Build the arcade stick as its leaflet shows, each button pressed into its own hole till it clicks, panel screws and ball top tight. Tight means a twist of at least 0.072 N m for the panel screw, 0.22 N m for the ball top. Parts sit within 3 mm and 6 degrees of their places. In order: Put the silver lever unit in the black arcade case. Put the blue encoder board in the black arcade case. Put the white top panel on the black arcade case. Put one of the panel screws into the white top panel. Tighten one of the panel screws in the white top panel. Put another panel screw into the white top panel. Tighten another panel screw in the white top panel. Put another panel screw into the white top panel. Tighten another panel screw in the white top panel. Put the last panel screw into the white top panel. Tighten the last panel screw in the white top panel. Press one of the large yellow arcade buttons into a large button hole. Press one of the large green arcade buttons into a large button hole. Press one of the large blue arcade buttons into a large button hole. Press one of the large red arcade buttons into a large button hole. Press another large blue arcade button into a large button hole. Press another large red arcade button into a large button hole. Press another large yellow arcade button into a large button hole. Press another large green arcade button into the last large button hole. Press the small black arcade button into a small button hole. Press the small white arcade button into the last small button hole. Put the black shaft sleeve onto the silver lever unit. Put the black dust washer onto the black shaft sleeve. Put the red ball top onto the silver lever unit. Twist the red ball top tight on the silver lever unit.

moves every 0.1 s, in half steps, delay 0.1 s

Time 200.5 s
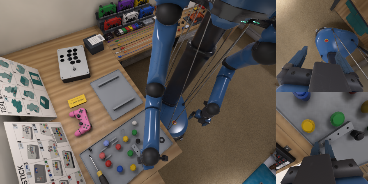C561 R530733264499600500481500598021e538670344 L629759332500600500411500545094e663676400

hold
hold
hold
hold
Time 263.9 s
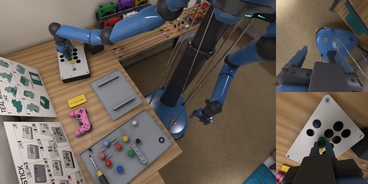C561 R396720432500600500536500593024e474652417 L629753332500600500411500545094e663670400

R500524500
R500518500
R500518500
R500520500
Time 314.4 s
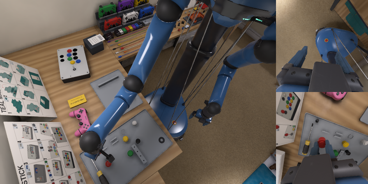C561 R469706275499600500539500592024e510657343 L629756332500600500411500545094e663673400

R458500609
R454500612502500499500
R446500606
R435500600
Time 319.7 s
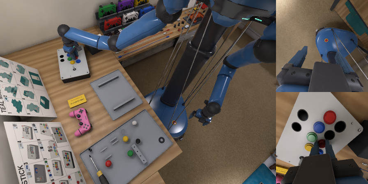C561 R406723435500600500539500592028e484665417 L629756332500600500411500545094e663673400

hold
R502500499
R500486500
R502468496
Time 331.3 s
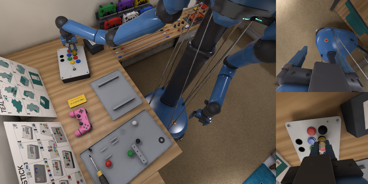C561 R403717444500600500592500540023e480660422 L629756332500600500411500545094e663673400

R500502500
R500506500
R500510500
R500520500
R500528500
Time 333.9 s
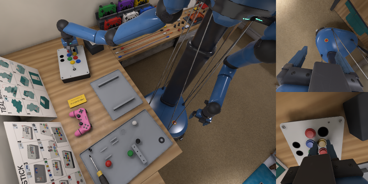C561 R403722444500600500592500540030e480660422 L629756332500600500411500545094e663673400

R520460470500490500500
R537460442500480500500
R552476416500470500500
R564492399499464498500
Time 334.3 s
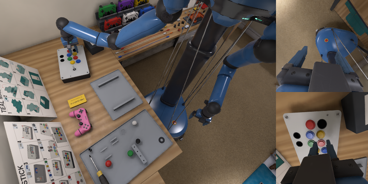C561 R407714438499600500588501547030e484665418 L629756332500600500411500545094e663673400

R565500390500464497500
R558502388502462499500
R541502381499460498500
R524502377499458498500
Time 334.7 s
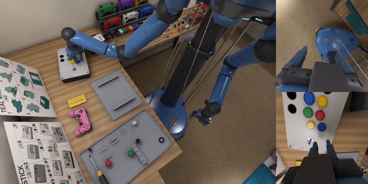C561 R420713414499600501572500569030e497676407 L629756332500600500411500545094e663673400

R515502375499460498500
R513502373499462498500
R518500375499464498500
R526500379500464500500
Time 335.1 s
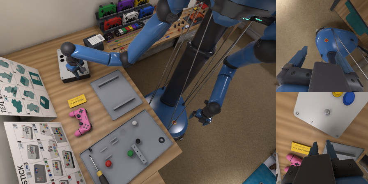C561 R424713387500600500548500588030e500678397 L629756332500600500411500545094e663673400

R534498379498466501500
R540498380497468500500
R545500383499470498500
R551500386500470500500
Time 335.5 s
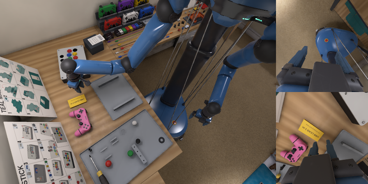C561 R431713360500600500524500597030e503678387 L629756332500600500411500545094e663673400

R557500391500470500500
R564500393499470498500
R570500397499470498500
R576498401497468500500
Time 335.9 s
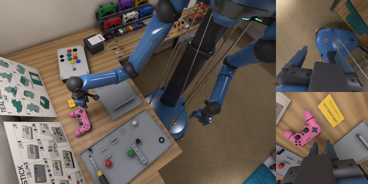C561 R444714336500600501501499600030e508678378 L629756332500600500411500545094e663673400

R582498407497468500500
R588500412500468500500
R592500417500468500500
R596500421499468498500
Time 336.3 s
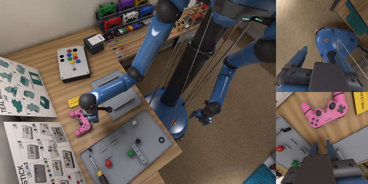C561 R462713315499600500476500597030e514678371 L629756332500600500411500545094e663673400

R600500426499466498500
R604498431499462498500
R604498433499460498500
R602500432500460500500
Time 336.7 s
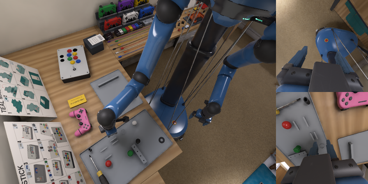C561 R484713298500600500451500587030e522678365 L629756332500600500411500545094e663673400

R593500421500460500500
R580504412499462498500
R558528423499470498500
R539552444499480498500
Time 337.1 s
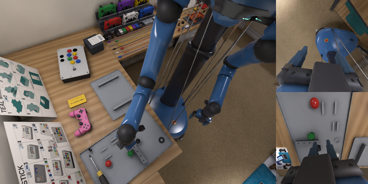C561 R505714281500600500427500569030e529674355 L629756332500600500411500545094e663673400

R518554472499490498500
R504544492
R498526501
hold
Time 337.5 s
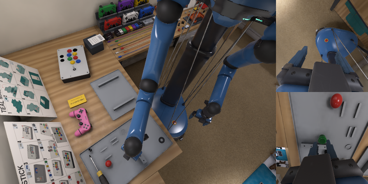C561 R511725273500600500421500561030e530671350 L629756332500600500411500545094e663673400

hold
hold
R500508500
R500518500501500502500
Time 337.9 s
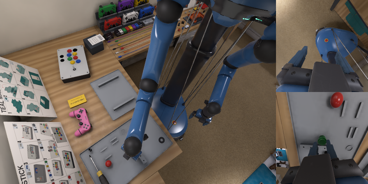C561 R510726273500600500421500561030e530671351 L629756332500600500411500545094e663673400

R500520500
R500518500
hold
R498502501
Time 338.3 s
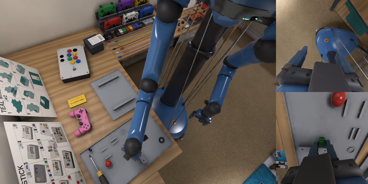C561 R510730273500600500421499561030e530671350 L629756332500600500411500545094e663673400

R498500501498500501485
hold
hold
hold
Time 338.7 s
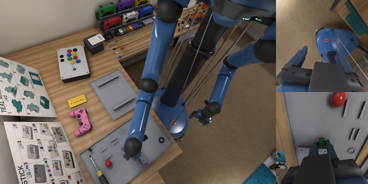C561 R510730273499600500421499561030e531672351 L629756332500600500411500545094e663673400

hold
hold
R500498500
R500490500
R500476500
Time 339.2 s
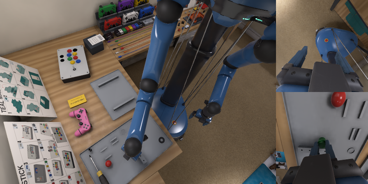C561 R510730273499600500421499561024e531672351 L629756332500600500411500545094e663673400

R500456500
R500438500
R500422500
R500418500
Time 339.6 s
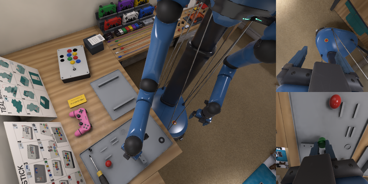C561 R510721273499600499421500561024e530671350 L629756332500600500411500545094e663673400

R500436500502500499500
R500460500
R500482500
hold
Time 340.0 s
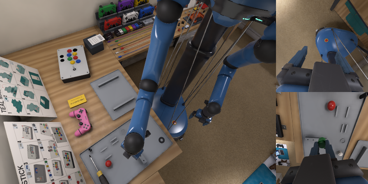C561 R510707273499600500421500561024e530669348 L629756332500600500411500545094e663673400

hold
hold
B496495500
B490487500
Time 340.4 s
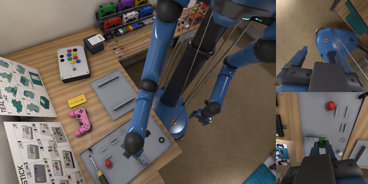C561 R510706273500600500421500561024e530669348 L629756332500600500411500545094e663673400

B483478500
B478471500
R496496508 B474467500
B472465500
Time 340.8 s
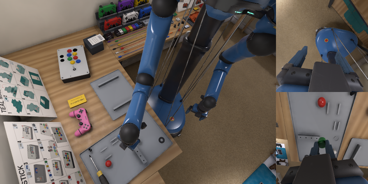C561 R505707285499600500421499561024e525669358 L623756344500600500411500545094e658673410

B473465500
B476468500
B481474500
B486482500
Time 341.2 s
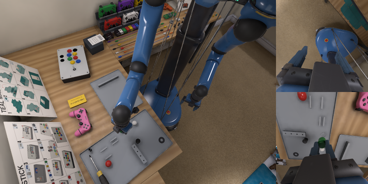C561 R497706302500600500421500561024e517669375 L615756361500600500411500545094e650673427

B493491500
hold
hold
hold
